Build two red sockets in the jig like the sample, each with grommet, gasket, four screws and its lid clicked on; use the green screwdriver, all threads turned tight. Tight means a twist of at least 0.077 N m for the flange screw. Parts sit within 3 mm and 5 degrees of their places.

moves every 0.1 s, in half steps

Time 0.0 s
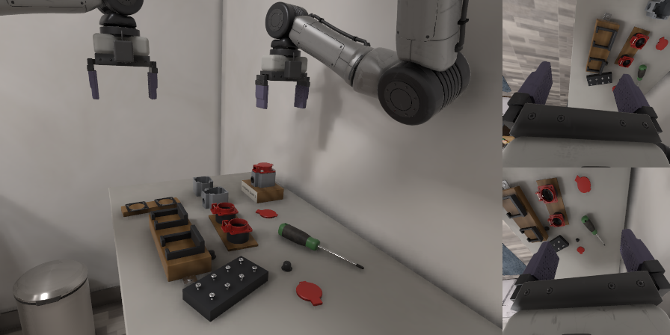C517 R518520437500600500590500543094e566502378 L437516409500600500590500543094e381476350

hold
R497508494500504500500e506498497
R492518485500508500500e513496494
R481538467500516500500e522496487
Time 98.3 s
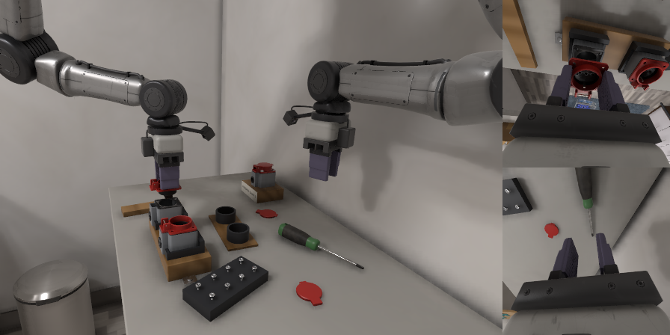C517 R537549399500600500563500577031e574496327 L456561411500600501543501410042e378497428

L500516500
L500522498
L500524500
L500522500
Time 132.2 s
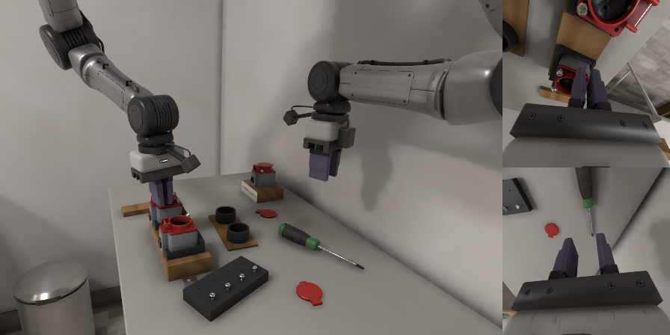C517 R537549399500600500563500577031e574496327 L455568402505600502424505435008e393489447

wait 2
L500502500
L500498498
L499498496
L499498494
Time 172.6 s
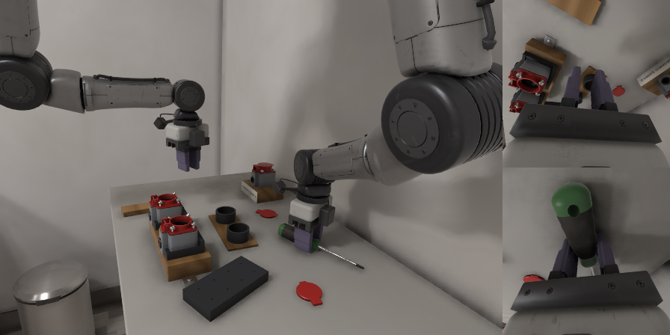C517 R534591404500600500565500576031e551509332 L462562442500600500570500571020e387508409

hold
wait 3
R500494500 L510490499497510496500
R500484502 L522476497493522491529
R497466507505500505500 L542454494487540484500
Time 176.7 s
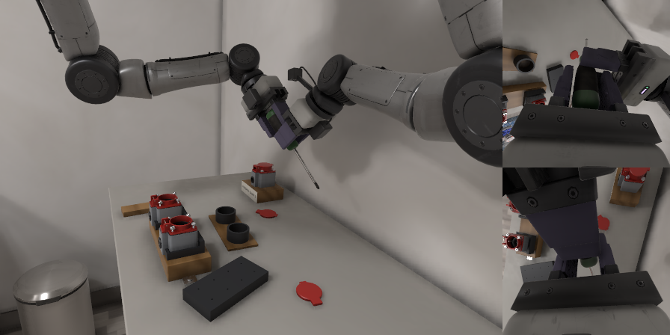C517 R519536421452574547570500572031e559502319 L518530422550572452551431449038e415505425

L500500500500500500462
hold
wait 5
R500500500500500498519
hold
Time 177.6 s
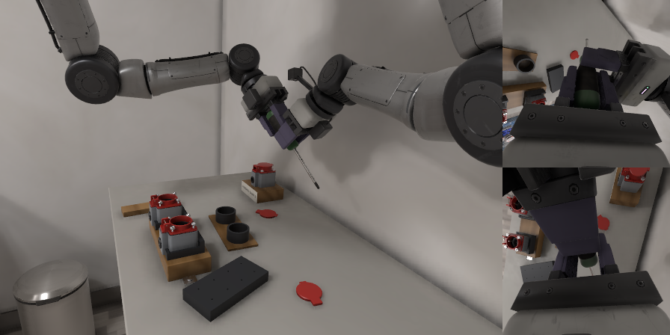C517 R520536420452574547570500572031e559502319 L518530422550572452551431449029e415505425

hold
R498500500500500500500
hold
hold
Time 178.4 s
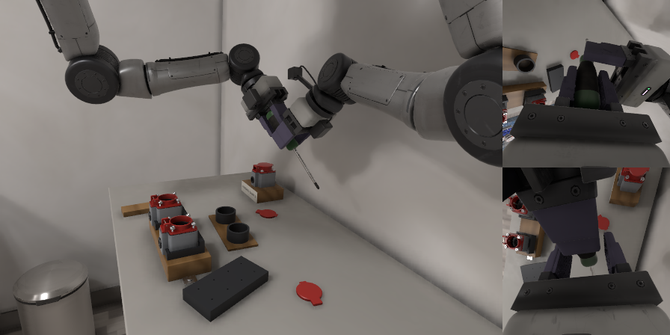C517 R520535420452574547570500572050e559502319 L518530422550572452551431449029e415505425

R523466478
R533450467
R535446464
R528456471e528472473
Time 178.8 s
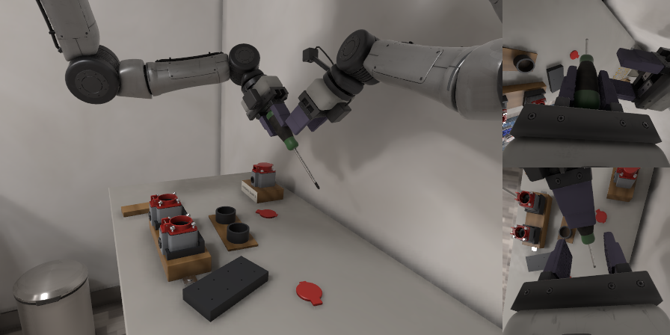C517 R527526414453575547570499572050e566496313 L518530422550572452551431449029e415505425

R516474485
R505490495
hold
R500500500
hold
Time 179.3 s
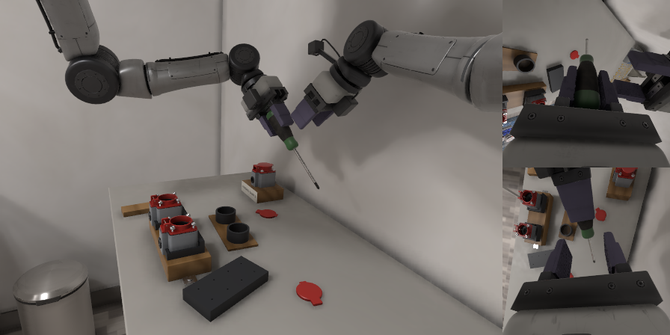C517 R528523412452574547570500572050e568494311 L518530422550572452551431449029e415505425

R500496500 L500494500
R500482500e500484500 L500482500e500482502
R500466500e500466500 L500464500e500464502
R500452500e500454500 L500452502e500454502
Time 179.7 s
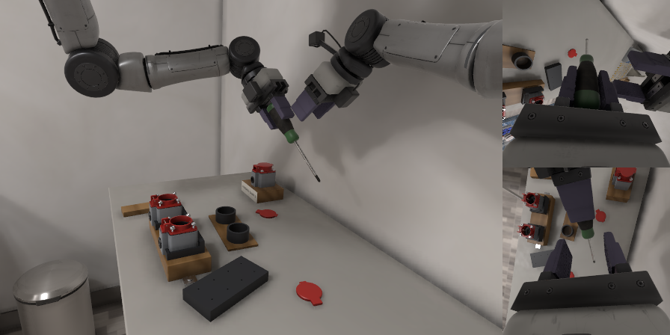C517 R528518412452574547570499572050e568491311 L518525422550572452551431449029e415502426

R500448500e502454502 L500448502e500454502
R500448500e502456502 L500448500e500456502
R500458502e500458500 L500456500e500458500
R500474500e496460499 L500472500e499460496
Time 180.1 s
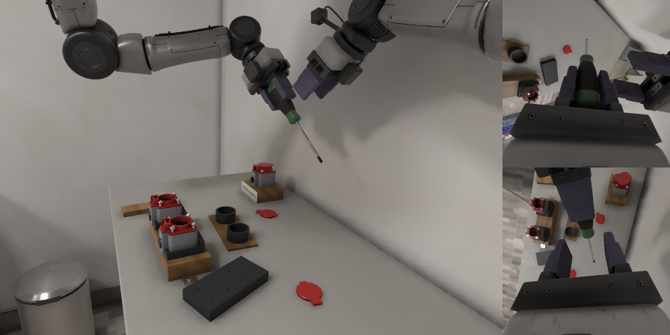C517 R528508412452574547570499572050e569482311 L518515422550572452551431449029e415492426

hold
hold
hold
hold
hold
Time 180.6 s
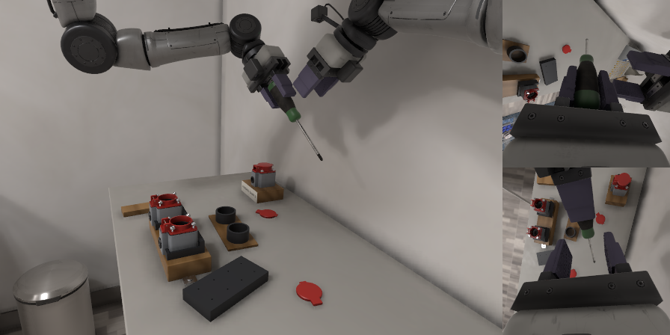C517 R528508412452574547570500572050e568479311 L518515422550572452551431449029e415489426

Le503504493
Le508512472
Le515520453
Le520520446
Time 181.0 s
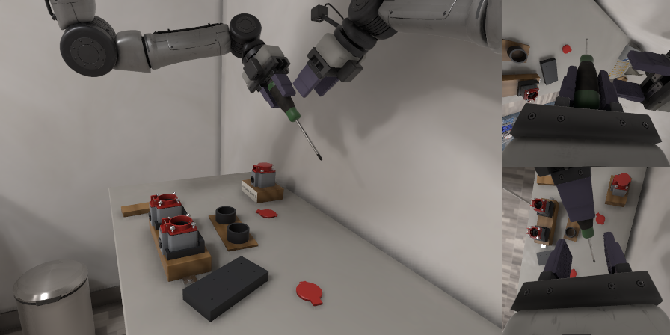C517 R528508412452574547570499572050e568479311 L518515422550572452551431449029e417492421

hold
Le507506483
hold
hold
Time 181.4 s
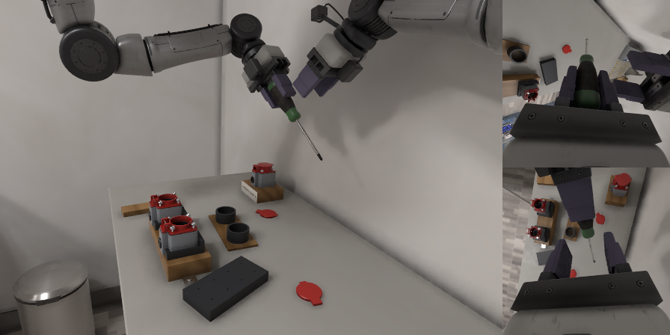C517 R528508412452574547570499572050e568479311 L518515422550572452551431449029e419493416

hold
hold
L492502499495492509500
L481504495493480517500
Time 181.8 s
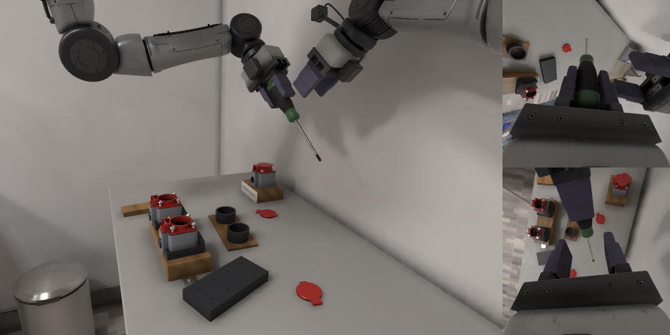C517 R528508412452574547570499572050e568479311 L517515422549573453556432453029e419494415

L466508491488464530500
L452514489482452541500
L441516487479438550500
L437516485480430554500
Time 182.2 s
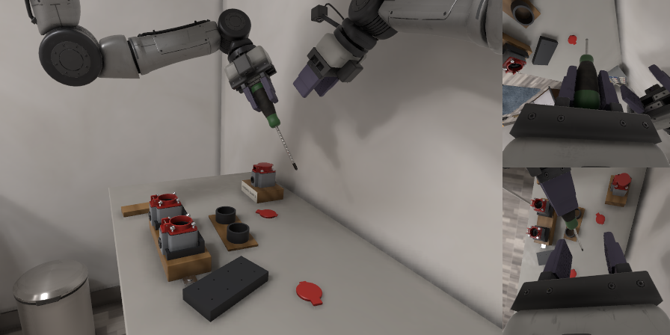C517 R528508412452574547570500572050e568479311 L506518419542582461586451488029e414496408

L435516484482424553500
L435518484485422551500
L433518484487418546500
L433516484490416544500
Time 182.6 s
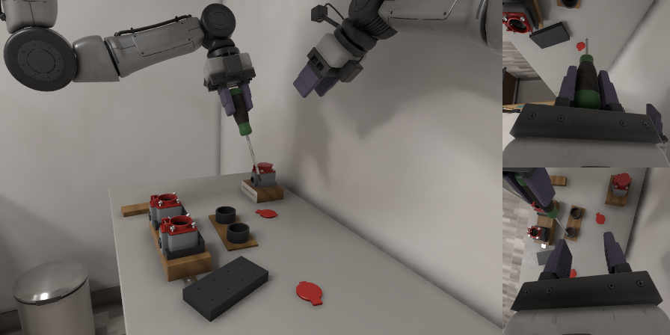C517 R528508412452574547570500572050e568479311 L494521416532590471591480537029e408498394

L433516484492416544500
L435516484494414541500
L435516484497412537500
L433516484503412534500
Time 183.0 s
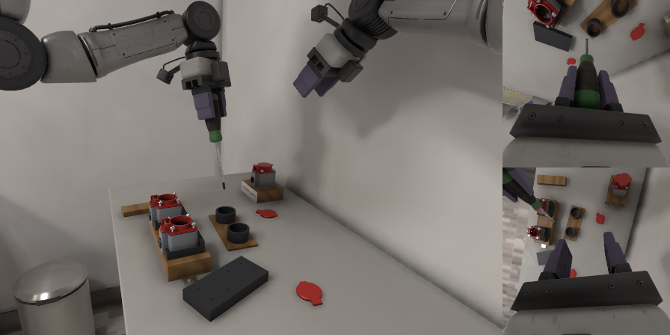C517 R528508412452574547570500572050e568479311 L478525413517597484546506589029e406498376

L433516484507412531500
L435514486508412527500e496480410
L443516486508420523500e498478421
L454516489509434517500e511476424
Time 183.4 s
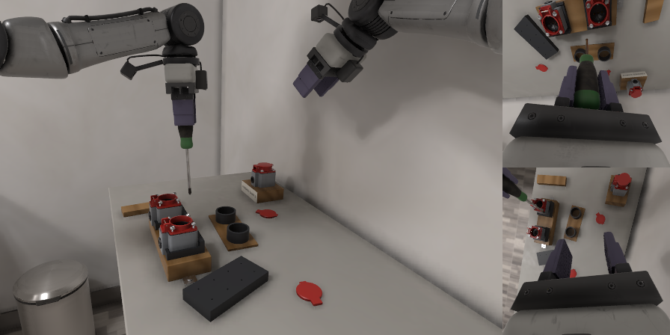C517 R528508412452574547570500572050e568479311 L465528410505600496487505599029e405494358

L469514493508456511500e520478434
L483508494505476505500e519484455
L494504499e513492480
hold
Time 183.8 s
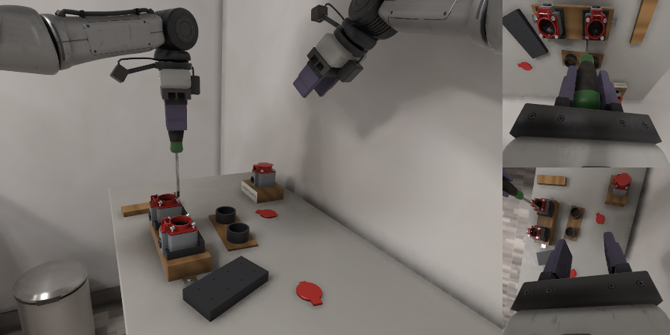C517 R528508412452574547570499572050e568479311 L462530409501600499471501596029e408491348

L500500500500500500500
hold
L502500500
L502510502500504502500
L502518502500516502500
L500514502500556500500e456514545
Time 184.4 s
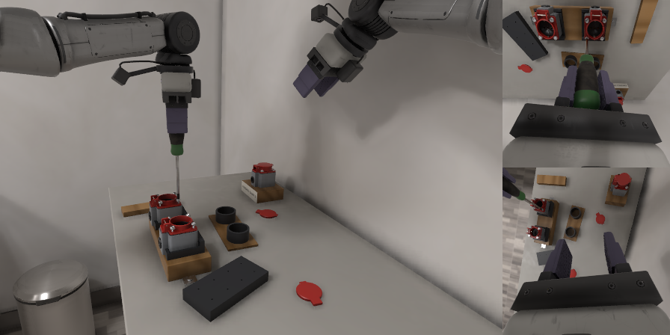C517 R528508412452574547570499572050e568479311 L462531409500600500473501596029e408491349

L500508500500598498500e427520576
L498508500500620498500e418518597
L500508498502624500500e425512604
L500508500502626500500e433506607
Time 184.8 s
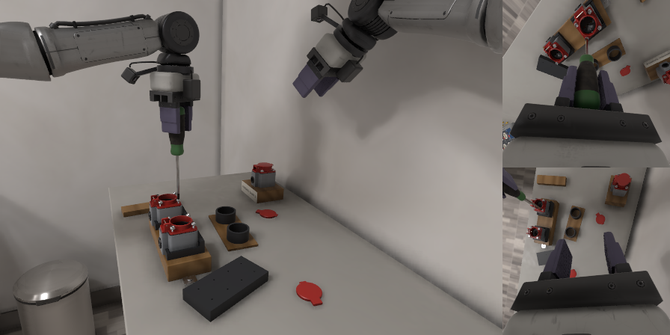C517 R528508412452574547570499572050e568479311 L462531409500600499550501587029e393495367

L498508500500626498500e443502608
L498510500500626498500e452494608
L498510500502626498500e460488609
L498510500502626500500e469484606
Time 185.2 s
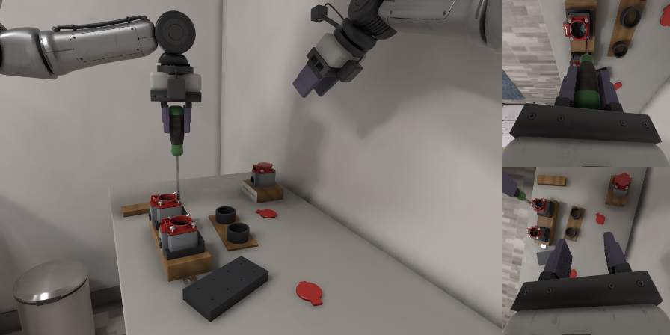C517 R528508412452574547570499572050e568479311 L462531409499600499597501525029e384494389

L498510500502624500500e479480602
L500510500502624500500
L500510502500626498500
L500510502500626498500
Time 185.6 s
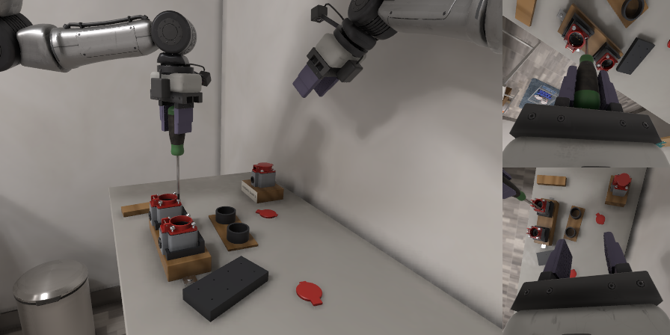C517 R528508412452574547570499572050e568479311 L462531409499600500573500432029e381490410

L500510500502626498500
L500510500502626498500
L500510500502626500500e513466583
L500510500500624500500e518464580
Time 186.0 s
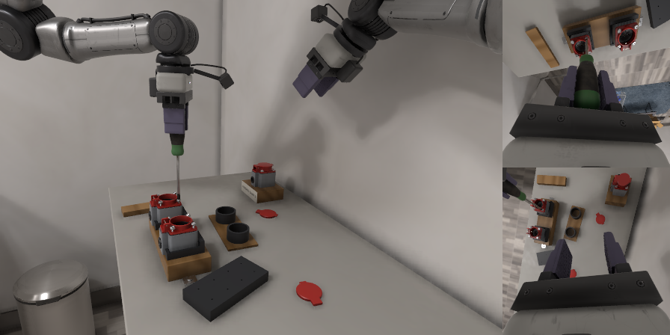C517 R528508412452574547570499572050e568479311 L462531409499600500492500400029e383484427

L500510500500624498500e521462574
L500510500500626498500
L500510500500626498500
L502510498502626498500
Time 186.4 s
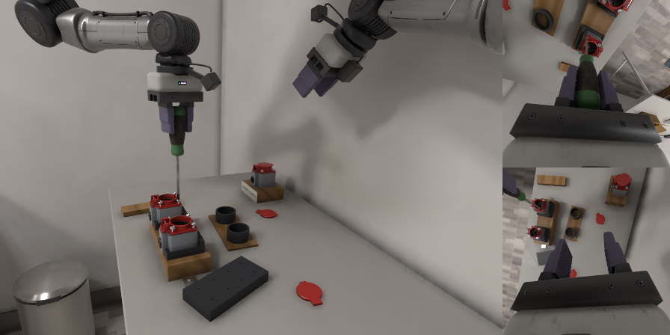C517 R528508412452574547570499572050e568479311 L462531409500600500417500444029e388475442

L502510498502626498500
L502510498500626498500
L500510500500624500500
L500510498500624498500
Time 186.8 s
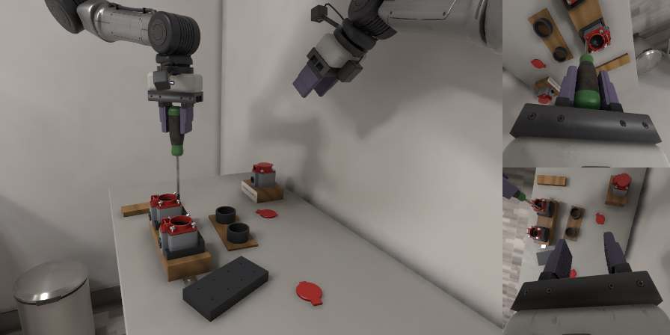C517 R528508412452574547570499572050e568479311 L462531409500600500404500530029e397466454

L500510498500626498500
L500510498500626498500
L500508498500616500500
L500502498500572500500
